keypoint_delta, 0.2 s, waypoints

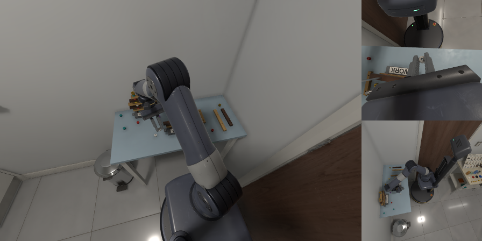R -115 580 391, 34 76 -56, -85 -1 -53, 16. Base. Head -14 53. Camera 719, 0 79 61, 100 0 0

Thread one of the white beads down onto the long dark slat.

R508474505506499510538499522 B500500500
